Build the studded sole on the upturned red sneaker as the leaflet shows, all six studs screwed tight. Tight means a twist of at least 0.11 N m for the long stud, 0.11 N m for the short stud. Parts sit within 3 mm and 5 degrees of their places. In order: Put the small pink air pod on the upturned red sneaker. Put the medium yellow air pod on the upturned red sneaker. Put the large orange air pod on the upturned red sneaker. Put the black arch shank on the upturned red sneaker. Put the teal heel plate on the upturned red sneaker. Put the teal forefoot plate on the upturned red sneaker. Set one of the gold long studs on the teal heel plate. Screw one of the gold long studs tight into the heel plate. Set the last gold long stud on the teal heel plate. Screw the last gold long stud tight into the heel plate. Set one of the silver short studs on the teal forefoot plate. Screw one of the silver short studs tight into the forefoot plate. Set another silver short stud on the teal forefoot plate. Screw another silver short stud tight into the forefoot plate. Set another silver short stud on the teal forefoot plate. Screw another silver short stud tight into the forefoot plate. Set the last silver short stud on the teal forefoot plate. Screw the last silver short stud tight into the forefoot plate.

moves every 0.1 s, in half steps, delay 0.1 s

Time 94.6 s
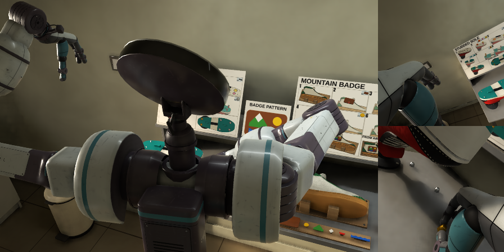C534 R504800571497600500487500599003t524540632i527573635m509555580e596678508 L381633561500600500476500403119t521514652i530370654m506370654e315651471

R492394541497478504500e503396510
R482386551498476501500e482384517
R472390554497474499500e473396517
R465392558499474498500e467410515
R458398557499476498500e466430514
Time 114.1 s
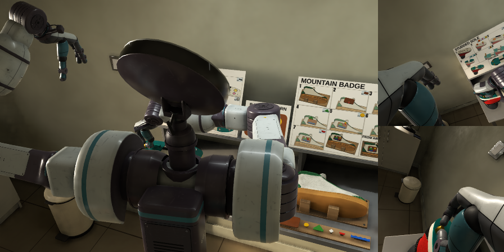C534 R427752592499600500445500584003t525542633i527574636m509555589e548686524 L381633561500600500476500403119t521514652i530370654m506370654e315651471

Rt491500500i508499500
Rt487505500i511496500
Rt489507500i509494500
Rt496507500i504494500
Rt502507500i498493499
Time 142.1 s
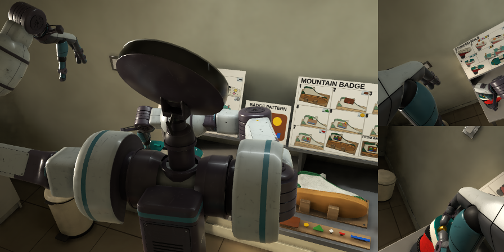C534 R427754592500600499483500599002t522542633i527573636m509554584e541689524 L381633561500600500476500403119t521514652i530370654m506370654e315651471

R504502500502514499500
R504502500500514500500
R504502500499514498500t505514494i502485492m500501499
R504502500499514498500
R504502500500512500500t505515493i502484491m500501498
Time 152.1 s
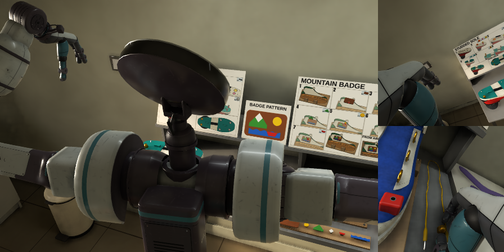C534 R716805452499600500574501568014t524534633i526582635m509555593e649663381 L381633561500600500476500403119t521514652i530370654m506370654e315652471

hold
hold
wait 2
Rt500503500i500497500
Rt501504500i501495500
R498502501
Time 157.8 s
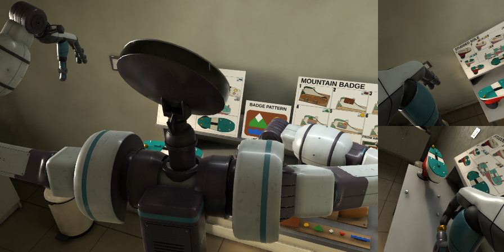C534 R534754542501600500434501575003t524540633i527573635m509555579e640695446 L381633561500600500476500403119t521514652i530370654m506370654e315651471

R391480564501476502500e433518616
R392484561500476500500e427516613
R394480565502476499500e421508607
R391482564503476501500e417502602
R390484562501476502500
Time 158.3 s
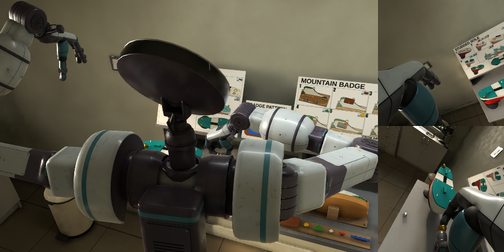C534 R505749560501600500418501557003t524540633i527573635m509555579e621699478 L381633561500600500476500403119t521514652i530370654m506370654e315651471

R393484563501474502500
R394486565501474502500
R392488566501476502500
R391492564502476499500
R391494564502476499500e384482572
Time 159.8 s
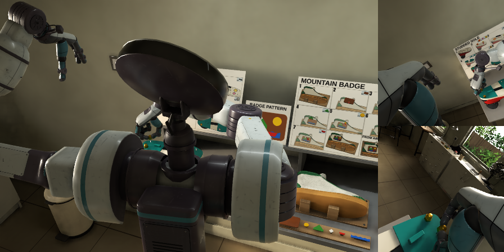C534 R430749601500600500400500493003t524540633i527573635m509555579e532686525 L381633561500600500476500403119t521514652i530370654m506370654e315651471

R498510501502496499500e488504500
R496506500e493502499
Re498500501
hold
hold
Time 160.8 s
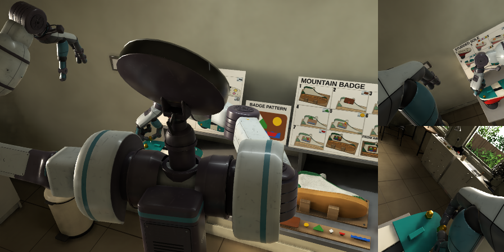C534 R430751602500600501400500490003t524540633i527573635m509555579e529687525 L381633561500600500476500403119t521514652i530370654m506370654e315651471

R498506501
R500504500
R504502498
R502504499
hold
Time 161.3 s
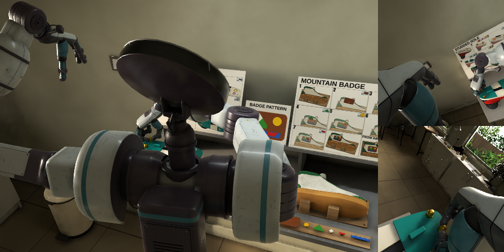C534 R430753602500600501400500490003t524540633i527573635m509555579e529688525 L381633561500600500476500403119t521514652i530370654m506370654e315651471

R498504501
R500504500
hold
hold
R500502500498504501500t500503499i500497499
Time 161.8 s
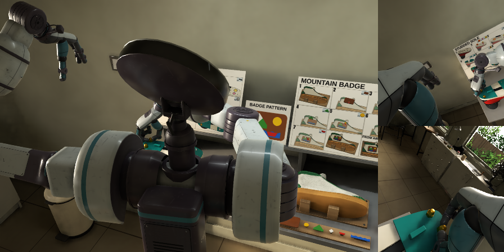C534 R430753602500600501400500490003t524540633i527572635m509555579e528688525 L381633561500600500476500403119t521514652i530370654m506370654e315651471

R500502500498508501500t501500500i500499500
R500500500500508500500t500499500i500501500
R500498500500508500500
R500490500500502500500t500499500i500501500
R500482500498494501500t500498500i500501500
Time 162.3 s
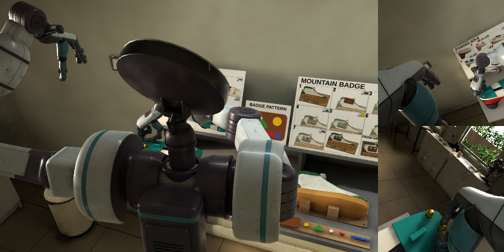C534 R430753602500600500400500497005t524539633i527574635m509555579e530688525 L381633561500600500476500403119t521514652i530370654m506370654e315651471

R500484500t500499500i500502500m500500501
Ri500503500m500499507
Rt500501500
Rm500500507
Rt500503501i500498500m500500509
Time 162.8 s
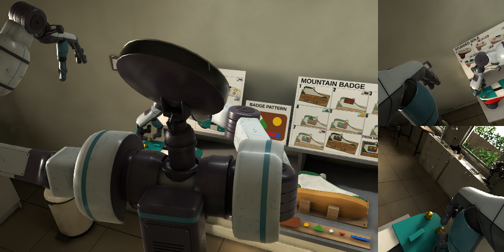C534 R430751602500600499400500494007t524538633i527577635m509554585e530687525 L381633561500600500476500403119t521514652i530370654m506370654e315651471

Rt500505501i500495500
Rt500505500i500495500
Rt500504500i500495500
Rt500499500i501495500
Ri501495500
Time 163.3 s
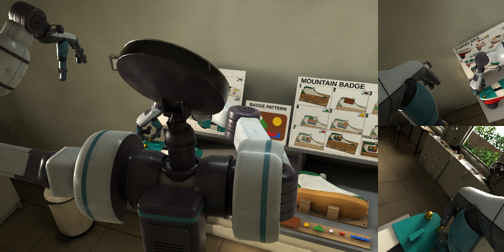C534 R430751602500600499400500494000t524543634i527571636m509554593e530687525 L381633561500600500476500403119t521514652i530370654m506370654e315651471

Rt500501499i500499499
Rt500504498i500498498m500500497
Rt501506497i501497497m500499496
hold
Ri501495498m500500496
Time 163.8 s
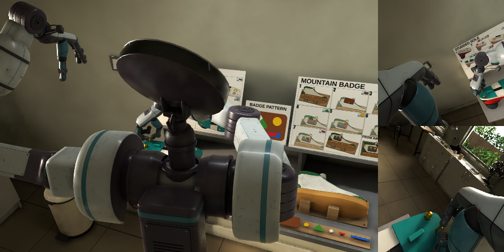C534 R430751602500600499400500494000t524543633i527571636m509554590e530687525 L381633561500600500476500403119t521514652i530370654m506370654e315651471

Rm500500496
Rm500500496
R500500500m500500496
hold
Ri501495497m500500496
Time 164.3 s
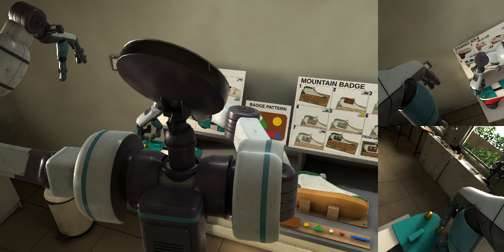C534 R430751602500600499400500494000t524543633i527570636m509554584e529687525 L381633561500600500476500403119t521514652i530370654m506370654e315651471

hold
Rt501505498m500501497
hold
hold
Rm500501499
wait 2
Rt500502499i500498499m500499502
Rt500496500i501504500m500499503
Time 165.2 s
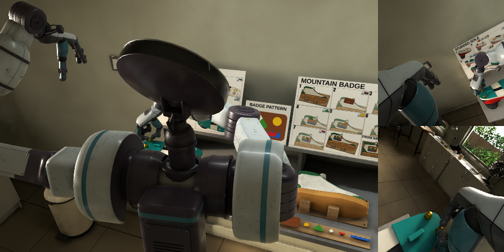C534 R430751602500600499400500494000t524543633i527571636m509556579e529687525 L381633561500600500476500403119t521514652i530370654m506370654e315651471

Rt499495500i502505500m500499504
Rt495497500i505503500m500500503
Rt491501500i508499500m500500503
Rt490505500i509496500
Rt493505500i506495500m500500502
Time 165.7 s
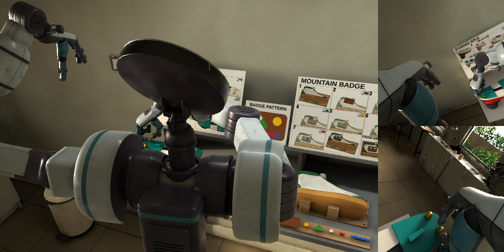C534 R430751602500600499400500494004t517540633i535573636m509554584e529687525 L381633561500600500476500403119t521514652i530370654m506370654e315651471

Rt499506500i501494500m500500502
Rt503507499i496493498
Rt506508498i495492497
Rt505505499i496495498m500500501
Rt506504499
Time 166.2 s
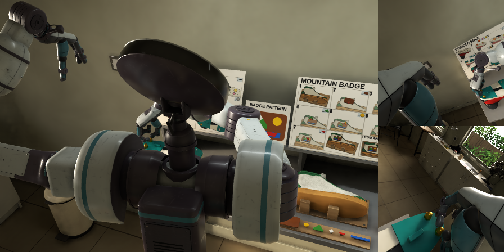C534 R430751602500600499400500494000t514546633i536567636m509554586e530687525 L381633561500600500476500403119t521514652i530370654m506370654e315651471

Rt507504498i496496497
Rt507504498i496496497
Rt508504497i496496497
R500502500t508505497i496496497m500500501
Rt507505497i496495497
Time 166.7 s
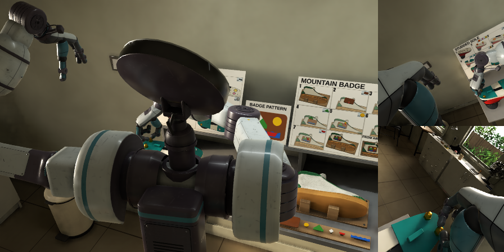C534 R430751602500600499400500494000t519544634i532569637m509554587e529687525 L381633561500600500476500403119t521514652i530370654m506370654e315651471

Rt507506497
Ri499495497
Rt502499499i499501499
Rt501496499i499504499
Rt501495499i500505499
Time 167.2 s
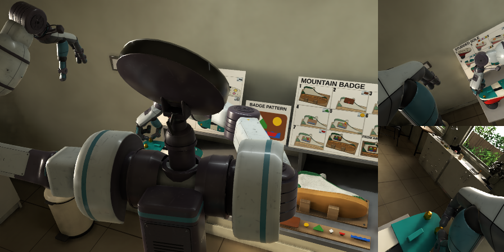C534 R430751603500600499400500494000t525543634i527571636m509554588e529687525 L381633561500600500476500403119t521514652i530370654m506370654e315651471

Rt497496500i503504500
Rt492500500i507500500
Rt489504500i510496500
Rt490506500i509495500
Rt496506500i504494500
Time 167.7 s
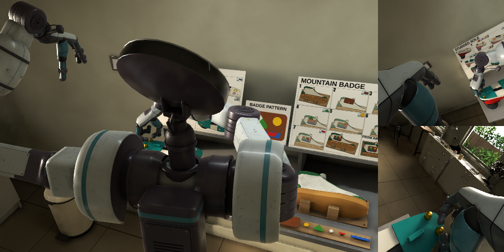C534 R430751602500600499400500494002t516541633i536572636m509554588e529687525 L381633561500600500476500403119t521514652i530370654m506370654e315651471

Rt501507499i498494499
Rt505508499i495492498
Rt506505499i495494498
Rt506504499
Rt507504498i497496497
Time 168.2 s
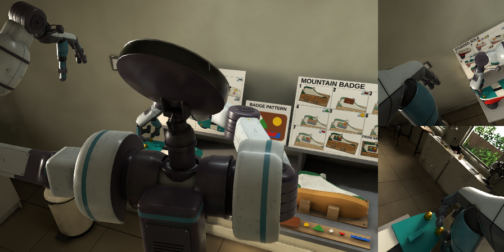C534 R430750602500600499400500494000t514547634i535567636m509554588e529687525 L381633561500600500476500403119t521514652i530370654m506370654e315651471

Rt507504498i496496497
Rt508504497
Rt508504497i496496496
Rt507505497i496495496
Rt507505497
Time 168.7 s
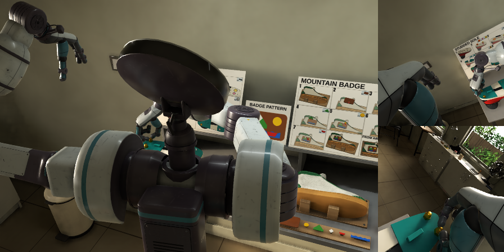C534 R430751603500600499400500494000t520544634i531570636m509554588e529687525 L381633562500600500476500403119t521514652i530370654m506370654e315651471

Ri498495497
Rt503499499i499500499
Rt502497499i499503499
Rt501495500i499505500
Rt498496500i501504500
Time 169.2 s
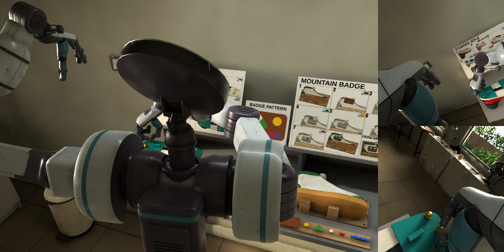C534 R430751602500600499400500494001t525542633i527572635m509554588e529687525 L381633561500600500476500403119t521514652i530370654m506370654e315651471

Rt494498500i506501500
Rt490502500i510498500
Rt489505500i510495500
Rt494506500i506495500
Rt499507499i500494499
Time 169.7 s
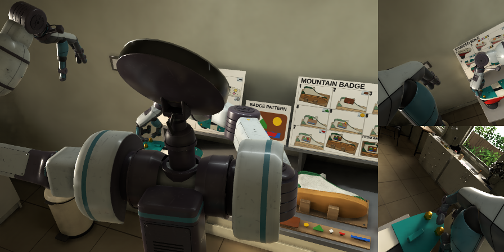C534 R430751602500600499400500494000t514542633i538571636m509554588e529687525 L381633561500600500476500403119t521514652i530370654m506370654e315651471

Rt505508499i496493498
Rt506507498i495492497
Rt506504499i497495498
Ri496496498
Rt507503498
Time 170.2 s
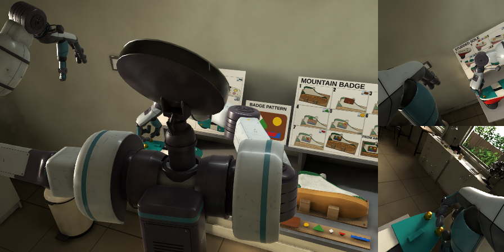C534 R430750602500600499400500494000t515547633i536567636m509554588e529687525 L381633561500600500476500403119t521514652i530370654m506370654e315651471

Rt507504498i495496497
Rt508504498i496496497
Rt508505497i496496497
Rt508505497i497495497
Ri498495497
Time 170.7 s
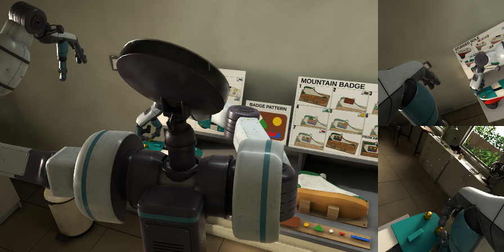C534 R430751603500600499400500494000t521544634i530570637m509554588e529687525 L381633561500600500476500403119t521514652i530370654m506370654e315651471

Rt506506497i499495497
Rt502498499i499502499
R501502497t501495499i499505499
Ri500505500
Rt496497500i504503500
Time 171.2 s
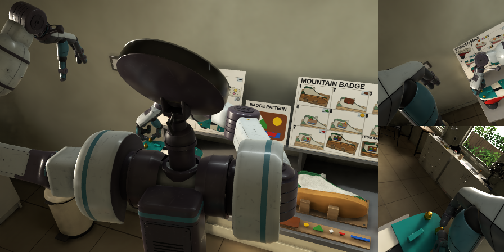C534 R430751602500600499400500494003t525540633i527573635m509554588e529687525 L381633561500600500476500403119t521514652i530370654m506370654e315651471

Rt491501500i508499500
Rt488504500i510496500
Rt491506500i507495500
Rt497506500i503494500
Rt503507499i498493498
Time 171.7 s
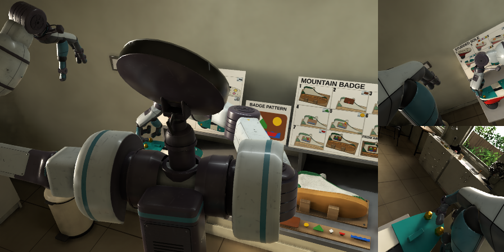C534 R430751602500600499400500494000t513543633i538570636m509554588e529687525 L381633561500600500476500403119t521514652i530370654m506370654e315651471

Rt506508499i495492498
Rt506505499i496495498
Rt506504499i496496498
Rt507504498
Rt507504498i496496497
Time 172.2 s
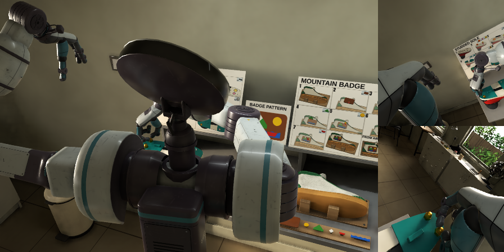C534 R430750602500600499400500494000t515546634i535568637m509554588e529687525 L381633561500600500476500403119t521514652i530370654m506370654e315651471

Rt508504497i496496496
Rt508504497i496496497
Rt507505497i496495497
Rt506505497i497495497
Rt505506497
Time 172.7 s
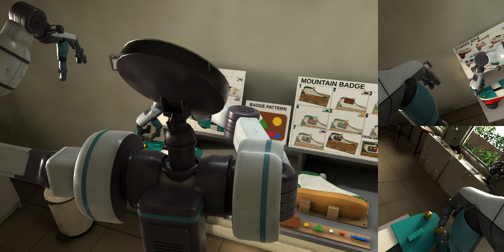C534 R430751603500600499400500494000t522543634i529570636m509554588e529687525 L381633561500600500476500403119t521514652i530370654m506370654e315651471

Rt503499499i499501499
Rt502496499i499504499
Rt501495499i499505499
Rt498496500i502504500
R500500500t493499500i507501500
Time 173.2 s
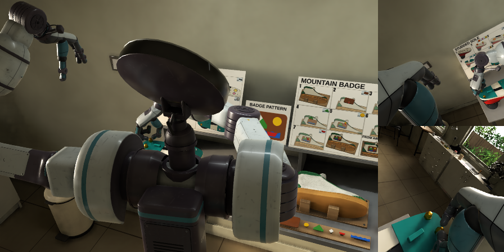C534 R430751602500600499400500494005t525539633i527574635m509554588e529687525 L381633561500600500476500403119t521514652i530370654m506370654e315651471

Rt489503500i510497500
Rt489505500i509495500
Rt494506500i504494500
Rt500507499i499494499
Rt505508499i496492498
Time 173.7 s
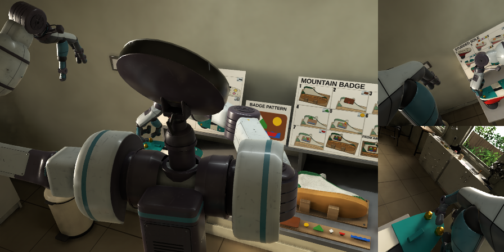C534 R430751602500600499400500494000t513544633i538569635m509554588e529687525 L381633561500600500476500403119t521514652i530370654m506370654e315651471

Rt506507499i496493498
Rt506504499i497495498
Ri496496498
Rt507503498i496496497
Rt508504498i496496497
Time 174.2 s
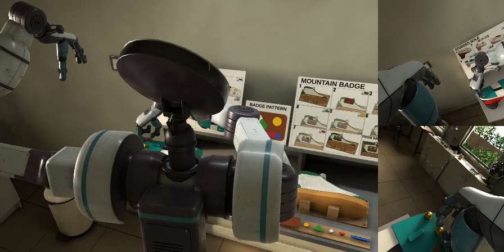C534 R430751602500600499400500494000t515546634i535568636m509554588e529687525 L381633561500600500476500403119t521514652i530370654m506370654e315651471

Rt508504497i496496496
Rt508505497i496496496
Rt508505497i496495497
Ri498495497
Rt505506497
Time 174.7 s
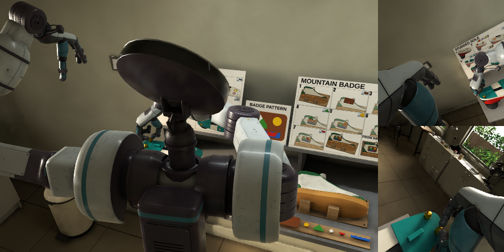C534 R430751603500600499400500494000t523543634i528570636m509554588e529687525 L381633562500600500476500403119t521514652i530370654m506370654e315651471

Rt502497500i499503500
Rt501495500i499505500
Rt500495500i501505500
Rt495497500i505502500
Rt491501500i509498500
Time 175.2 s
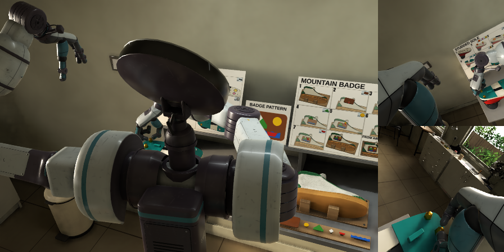C534 R430751602500600499400500494005t524539633i528575636m509554588e529687525 L381633561500600500476500403119t521514652i530370654m506370654e315651471

Rt489505500i510495500
Rt492506499i507495499
Rt498507499i501494499
Rt503507499i496493498
Rt506508499i495492498
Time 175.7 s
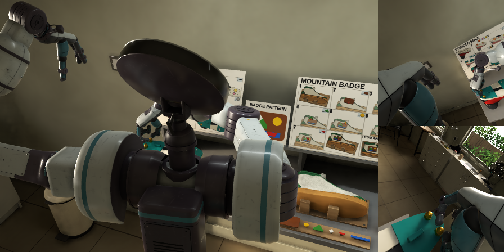C534 R430751602500600499400500494000t513546633i538568635m509554588e529687525 L381633561500600500476500403119t521514652i530370654m506370654e315651471

Rt506504499i497495498
Ri496496498
Rt507503498i496496497
Rt508504498i496496497
Ri496496496
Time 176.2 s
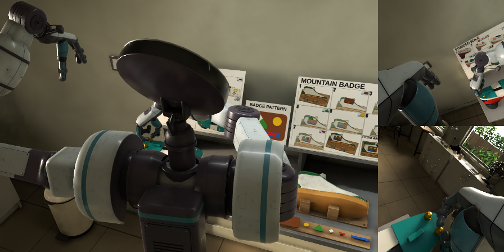C534 R430751602500600499400500494000t517545634i534568637m509554588e529687525 L381633561500600500476500403119t521514652i530370654m506370654e315651471

Rt507505497i496496497
Rt507505497i496495497
Rt507505497
Rt506505497i499495497
Rt503498499i499501499
